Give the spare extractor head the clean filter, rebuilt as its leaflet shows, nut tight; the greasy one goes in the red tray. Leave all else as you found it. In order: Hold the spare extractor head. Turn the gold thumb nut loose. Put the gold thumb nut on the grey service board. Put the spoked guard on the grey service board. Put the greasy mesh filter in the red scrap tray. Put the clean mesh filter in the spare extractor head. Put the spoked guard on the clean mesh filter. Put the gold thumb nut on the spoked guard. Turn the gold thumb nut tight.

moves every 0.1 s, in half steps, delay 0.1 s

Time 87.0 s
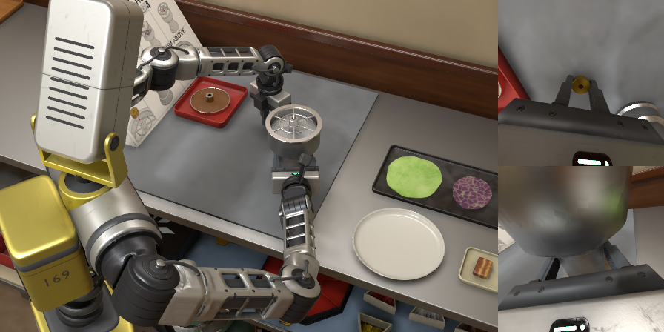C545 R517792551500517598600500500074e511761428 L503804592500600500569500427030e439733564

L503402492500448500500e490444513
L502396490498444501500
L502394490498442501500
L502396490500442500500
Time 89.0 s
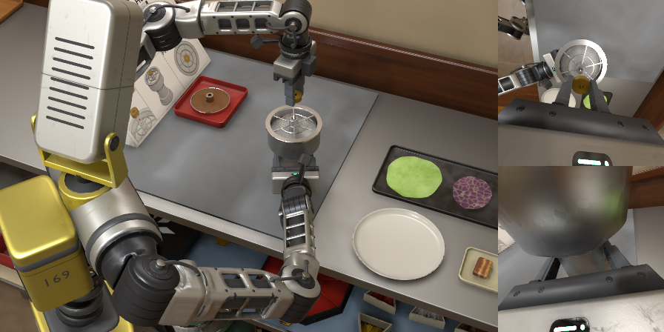C545 R517792551500517598600500500074e511761428 L517745547500600500550500586030e446700556

hold
L500500500
hold
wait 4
L500512500
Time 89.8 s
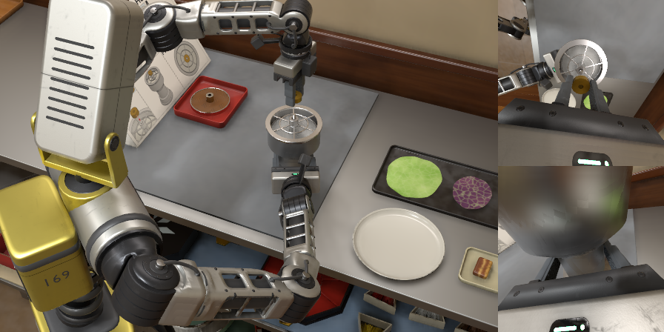C545 R517792551500517598600500500074e511761428 L517745547500600500551500586030e446700556

L498524501
L498532501
L498534501
L500530500
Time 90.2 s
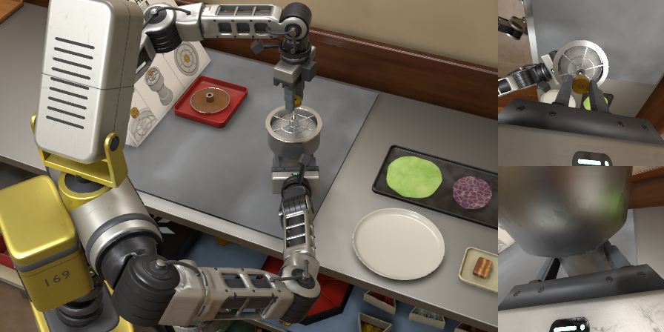C545 R517792551500517598600500500074e511761428 L517750548500600500551500586030e445702557

L500524500
L500518500
L500512500
L500510500
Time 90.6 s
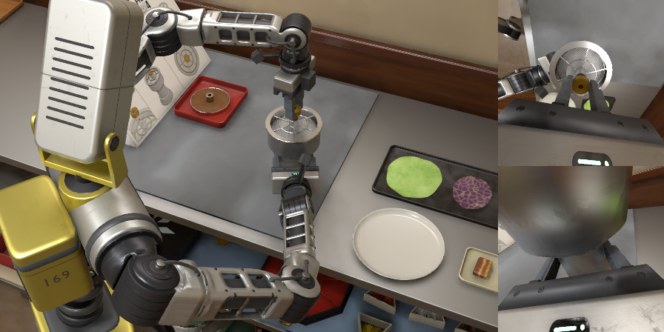C545 R517792551500517598600500500074e511761428 L517755547500600499551501586030e445704558

L500510500
L500506500
hold
hold
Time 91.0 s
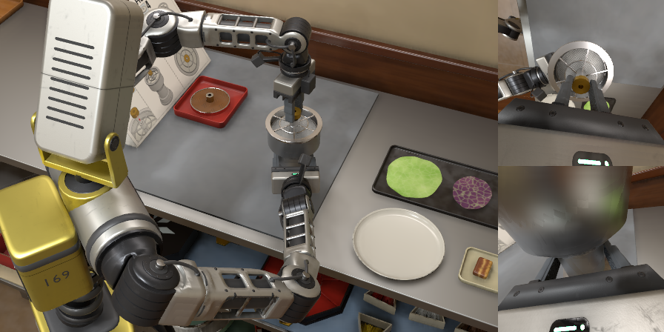C545 R517792551500517598600500500074e511761428 L516757547500600500551500586030e445705558

L500500500500544500500
L500500500500590500500
L500500500500606500500
L500500500500608500500
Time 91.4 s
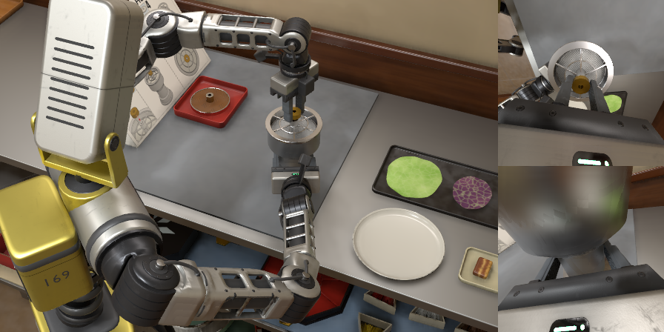C545 R517792551500517598600500500074e511762428 L517757548500600500582500557030e445706558

L500500500500608500500
L500500500500608500500
L498500501500608500500
L498500501500608500500
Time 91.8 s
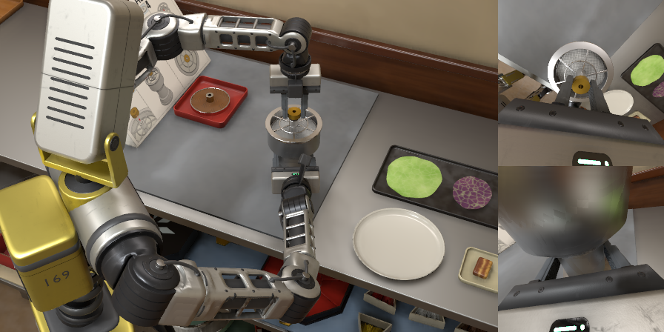C545 R517792551500517598600500500074e511762428 L517757548500600500599500488030e446707558

L498500501500608500500
L498500501500608500500
L498500501500608500500
L498500501500608500500
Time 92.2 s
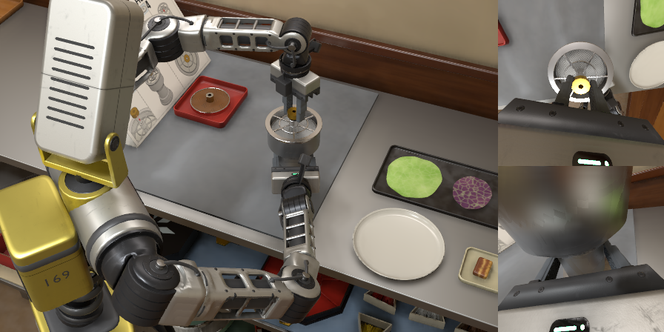C545 R517791551500517598600500500074e511762428 L517757548500600500559500419030e446709559

L498500501500606500500
L498500501500606500500
L498500501500608500500
L498500501500608500500e498498501
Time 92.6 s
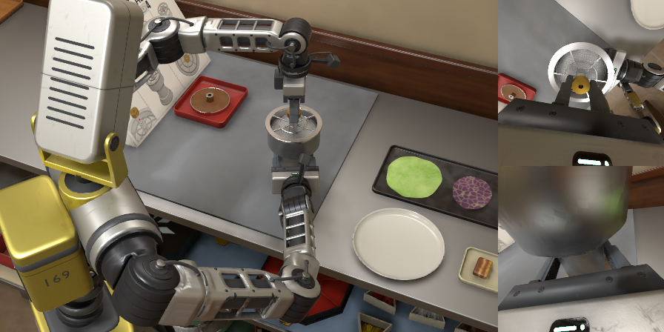C545 R517791551500517598600500500074e511761428 L517757547500600500472500404030e446710559

L498500501500608500500
L498500501500608500500
L499500503500608500500
L499500503500608500500
